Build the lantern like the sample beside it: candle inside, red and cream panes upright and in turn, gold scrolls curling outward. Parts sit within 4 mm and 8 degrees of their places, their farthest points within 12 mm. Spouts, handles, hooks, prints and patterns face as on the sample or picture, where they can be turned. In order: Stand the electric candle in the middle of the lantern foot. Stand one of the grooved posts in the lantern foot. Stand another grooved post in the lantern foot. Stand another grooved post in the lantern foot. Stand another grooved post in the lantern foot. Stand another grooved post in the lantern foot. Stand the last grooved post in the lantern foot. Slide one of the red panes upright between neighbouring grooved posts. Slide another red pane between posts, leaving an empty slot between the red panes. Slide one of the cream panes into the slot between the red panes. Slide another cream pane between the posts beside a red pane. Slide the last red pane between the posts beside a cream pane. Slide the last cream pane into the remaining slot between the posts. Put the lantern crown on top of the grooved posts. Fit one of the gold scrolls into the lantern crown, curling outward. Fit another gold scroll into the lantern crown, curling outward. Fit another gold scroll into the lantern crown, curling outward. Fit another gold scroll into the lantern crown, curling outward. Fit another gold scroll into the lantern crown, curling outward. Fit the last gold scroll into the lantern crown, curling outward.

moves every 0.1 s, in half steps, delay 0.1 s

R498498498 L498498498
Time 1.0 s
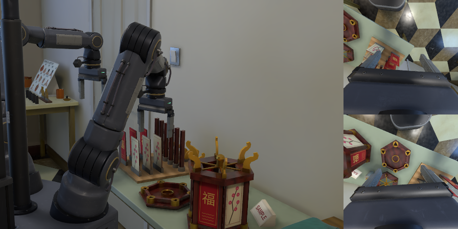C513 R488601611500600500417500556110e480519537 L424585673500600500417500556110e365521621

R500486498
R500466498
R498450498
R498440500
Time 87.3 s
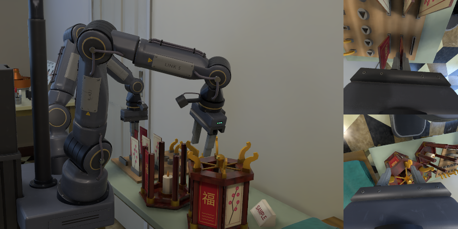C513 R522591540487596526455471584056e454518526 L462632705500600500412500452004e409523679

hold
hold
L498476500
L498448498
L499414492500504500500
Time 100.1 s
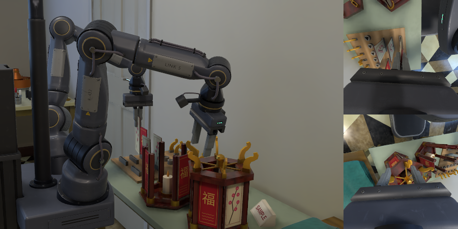C513 R522591540486596526455471584056e454518527 L470605663501600500403501477003e397516667

L524438437500584502500
L524448435500584500500
L523456435500584500500
L523462433500584500500
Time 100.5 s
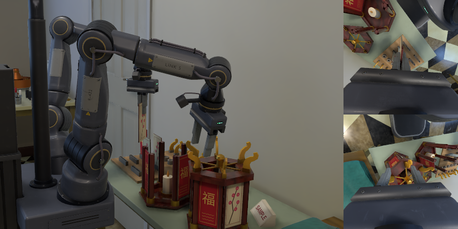C513 R523591540486596526455471584056e454518527 L475590649500600500407500538003e400516665

L525466429500586500500
L528470427498584500500
L529472422498584500500
L529476418500582500500
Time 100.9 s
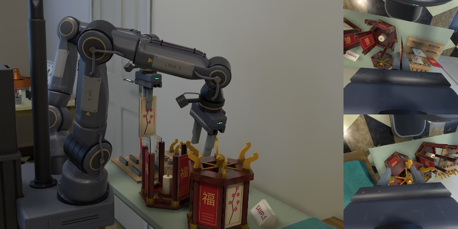C513 R522591540487596526455471584056e454518527 L481583634500600500449500586003e409517662

L535478404500580500500
L539482395500574500500
L539492393500556498500
L535502404498532498500
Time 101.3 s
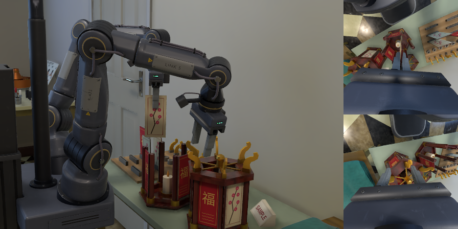C513 R523591540487596526455471584056e454518526 L489578613499600500506500600003e424520655

L526516425498514500500
L516528448
L508530473
L501524492
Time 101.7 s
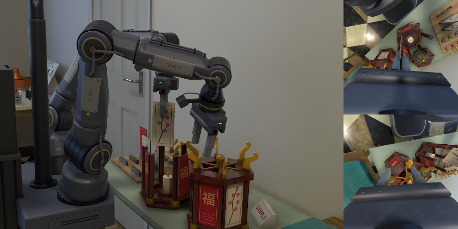C513 R523591539487596526455471584056e454518526 L496582596499600500521500598003e435524645

L498514500
hold
hold
hold
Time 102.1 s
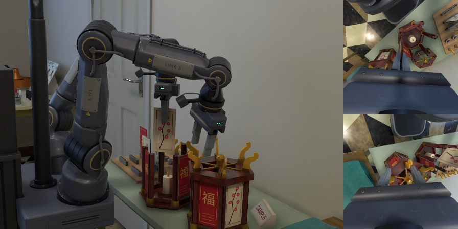C513 R522591540486596526455471584056e454518526 L496585595499600500521500598003e436524644

L497502504
L497506504500500498500
L498510502
L496510501
L498512502
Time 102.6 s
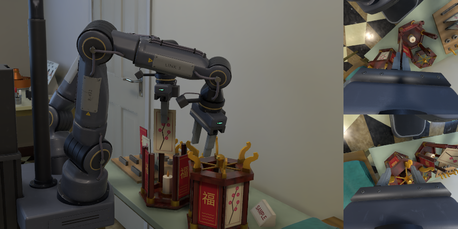C513 R522591540486596526455471584056e454518526 L496587595500600500521500598003e436524645

L498512502
hold
L496502501
hold
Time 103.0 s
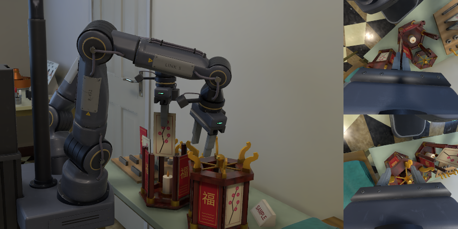C513 R523591540486596526455471584056e454518526 L496589595500600500521500598003e436525645

hold
L498520500
L498546500
L498570502
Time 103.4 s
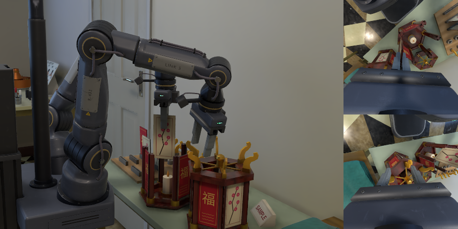C513 R522591540486596526455471584056e454518526 L496593595500600500521500598003e436525645

L498586502e524516504
L498594502
L498596502
L498586502
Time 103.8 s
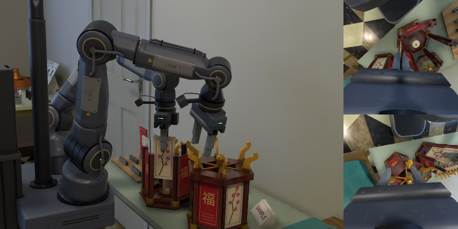C513 R523591540486596526455471584056e454518526 L496612595500600500521500598003e441528645

L498570500
L496550499
L496530501
L498514502
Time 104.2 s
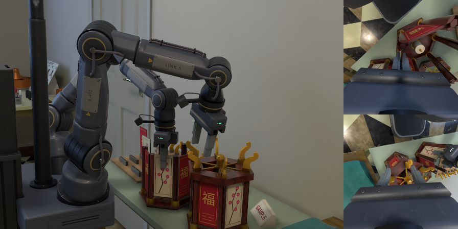C513 R523591540486596526455471584056e454518526 L496626595500600500521500598003e446531644

hold
hold
L498500500500502500519
hold
L498500500500500500500
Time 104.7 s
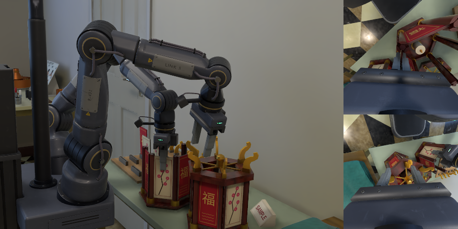C513 R522591540486596526455471584056e454518526 L496627595500600500521500598003e446532644

hold
hold
hold
hold
hold
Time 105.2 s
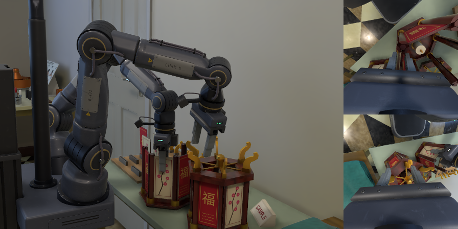C513 R523591540486596526455471584056e454518526 L496627595500600500521500598022e447532643

L498476502500500500508
L498452502
L497428504
L494418511
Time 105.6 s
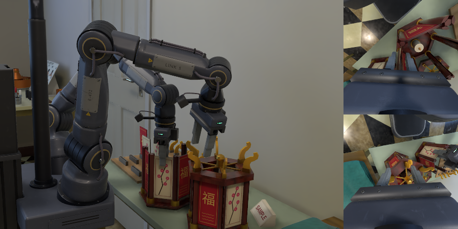C513 R523591540486596526455471584056e454518526 L496620595500600500521500598030e445531644

L487424541500504500500
L480442574500512500500
L475460603500524500500
L471474621500536500500
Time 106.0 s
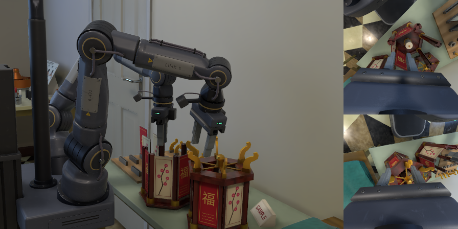C513 R522591540486596526455470584056e454518526 L494606606500600500528500596030e436525651

L470484627500548500500
L467490628500558500500
L467496628502560500500
L470500625502558500500
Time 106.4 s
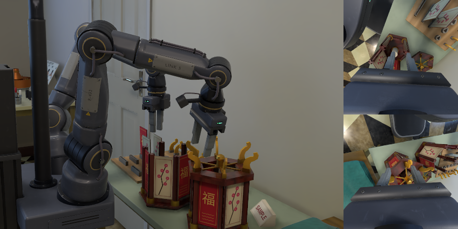C513 R522591540486596526455470584056e454518526 L488603634500600499561500580030e422522667

L469506629500554500500
L470512625500546500500
L471520617500534500500
L475530603502520500500
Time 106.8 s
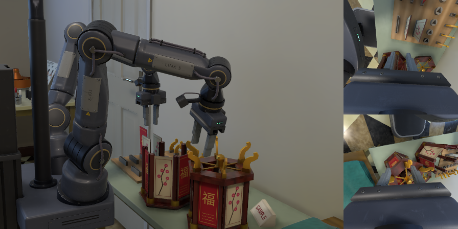C513 R522591540486596526455470584056e454518527 L482605661500600499585500552030e410522676

L482542572502508500500
L487550541
L493546517
L497532504e510510514
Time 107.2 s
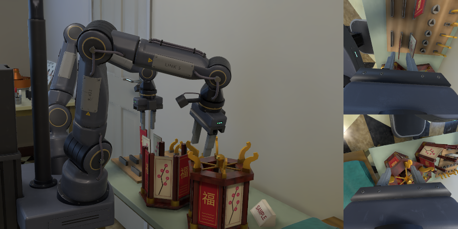C513 R522591540486596526455471584056e454518526 L478615674500600500588500547030e407523680

L500514500
hold
hold
hold
L498520500
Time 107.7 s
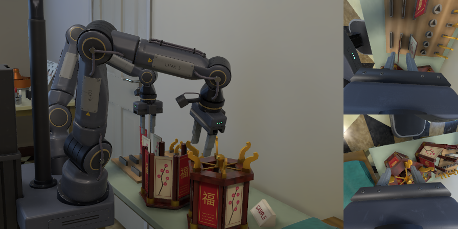C513 R522591540487596526455471584056e454518526 L478618675500600500588500547030e408525682

L498540500
L498554500
L498556498
L496546499
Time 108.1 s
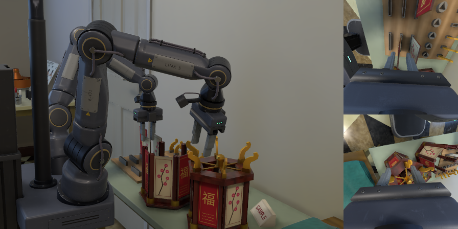C513 R522591540487596526455471584056e454518526 L479627675500600500588500547030e412527684

L498528500
L498514500
hold
hold
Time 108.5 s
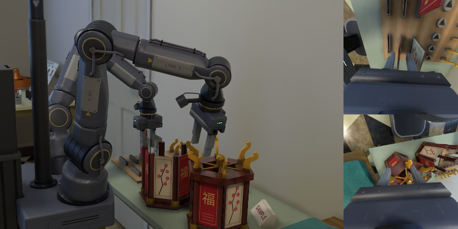C513 R522591540487596526455471584056e454518526 L478632674500600500588500547030e415529685

hold
L498498500500500498470
hold
hold
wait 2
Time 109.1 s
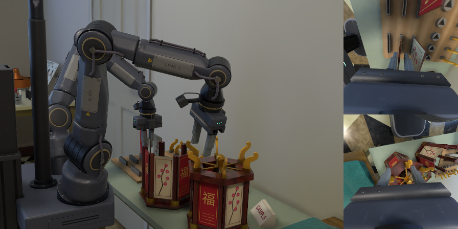C513 R522591540487596526455471584056e454518526 L478632674501600500588499547018e415528685

hold
hold
hold
L498476500
L501450496
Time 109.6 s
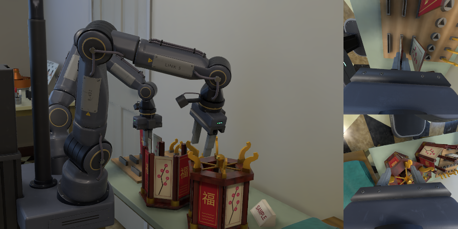C513 R522591540486596526455471584056e454518526 L478632674500600500588500547003e415528685

L511424482500502500500
L524406463
L535400447500504502500
L545398434500508500500
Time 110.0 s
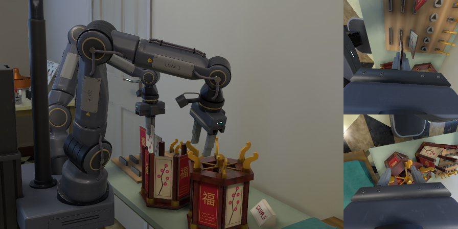C513 R522591540487596526455471584056e454518526 L482614669500600500589499546003e411525681

L548408429500510500500
L551410423498512500500
L555418420498512500500
L558424416500510500500
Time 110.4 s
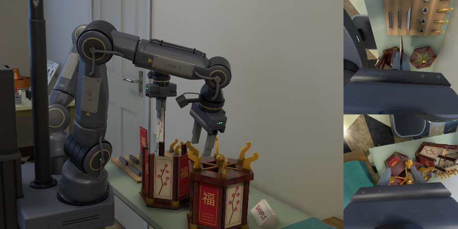C513 R522591540487596526455471584056e454518526 L493594653500600500592500539003e417524676

L561434410500510500500
L563444407500510500500
L566460405500508500500
L561478410500504498500
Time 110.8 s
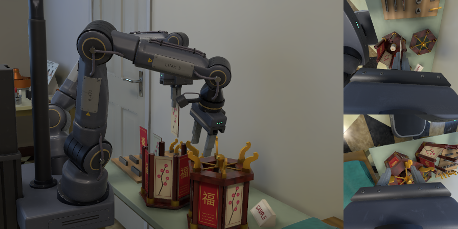C513 R523591540487596526455471584056e454518526 L507580633499600500595501532003e434528667

L550504427
L537522447
L519530473
L503526492
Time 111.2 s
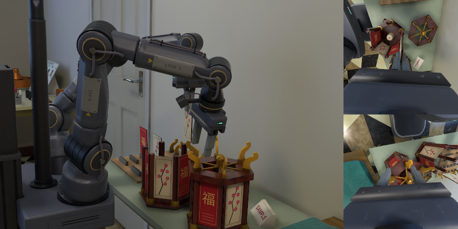C513 R523591539487596526455471584056e454518526 L517582619500600500595500531003e447534654

L498514502
hold
hold
L496504499
L496508499
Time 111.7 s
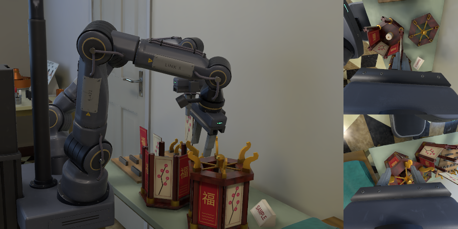C513 R522591540486596526455471584056e454518526 L518585618500600500595500531003e448535654

L496510501
L498510502
L498512502
L498512502
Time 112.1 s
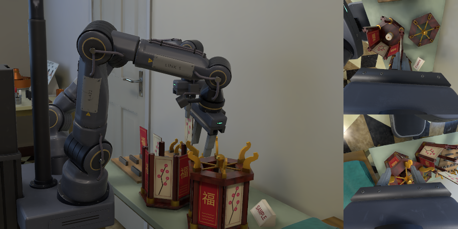C513 R523591540486596526455471584056e454518526 L518587618500600500595500531003e448535654

L496506501
hold
hold
hold
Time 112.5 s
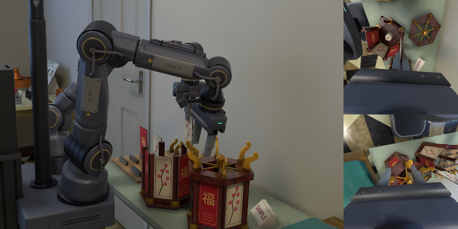C513 R523591540486596526455471584056e454518526 L518589618500600500595500531003e448535655

L498520502
L498546502
L498572502
L498588500e518518517
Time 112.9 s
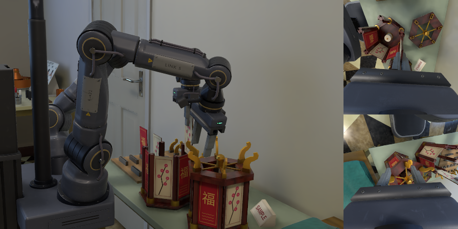C513 R523591540486596526455471584056e454518526 L518596618500600500595500531003e448535656

L498596502
L496594501
L496584499500502500500
L498570500
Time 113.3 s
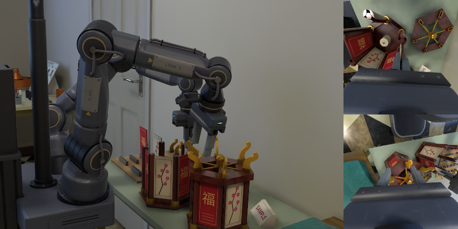C513 R523591540486596526455471584056e454518526 L518617618500600500595500531003e452539659

L498550502
L498532502
L498512500
hold
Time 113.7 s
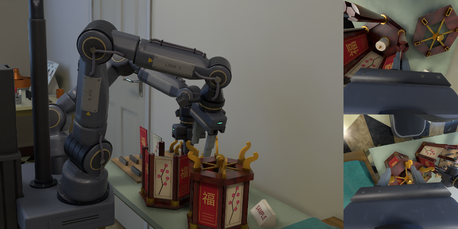C513 R523591540486596526455471584056e454518526 L518626618500600500595500530003e455543659

hold
L496500501500500500519
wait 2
L498500500
hold
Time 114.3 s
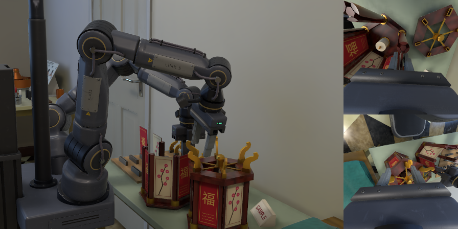C513 R523591540486596526455471584056e454518526 L517627618500600500595500530022e455543659

hold
hold
hold
L498476502500500500508
L498454502
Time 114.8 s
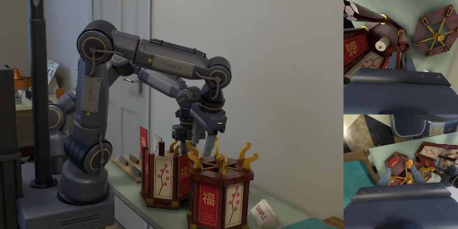C513 R523591540486596526455471584056e454518526 L518627618500600500595500530022e455543659

L498430502
L495420507
L481428531
L468444562500498500500
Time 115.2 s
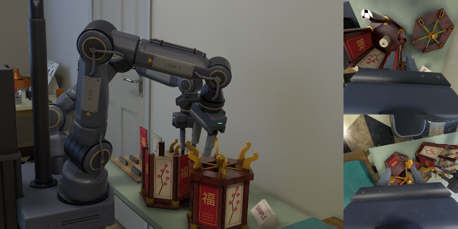C513 R522591539486596526455470584056e454518526 L517614619500600500595500530030e452539659

L455458590500496500500
L447470605500496500500
L444480613500494500500
L444486613500492500500
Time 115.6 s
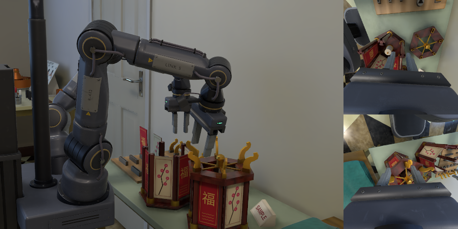C513 R522591540486596526455470584056e454518526 L509604636500600500595500532030e439532669

L444490613500492500500e428486547
L444492613500490500500e431488542
L444496613500490500500
L444498611500490500500
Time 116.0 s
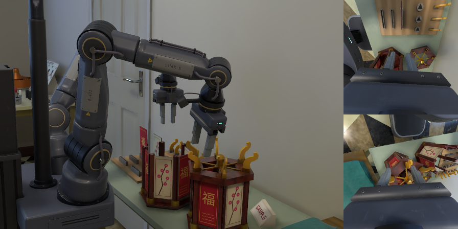C513 R522591540486596526455470584056e454518526 L499602658500600500593500537030e422528679

L444504613502492502500
L446506613502492502500
L446510611500494500500
L446514609500494500500
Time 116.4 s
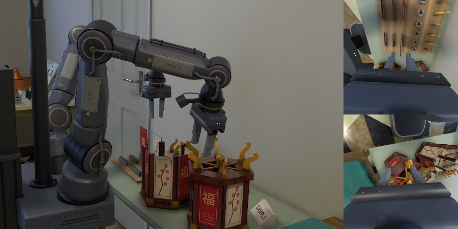C513 R522591540486596526455470584056e454518526 L486603685500600500590500544030e409526684

L449522601
L456532588
L471544558
L481550531
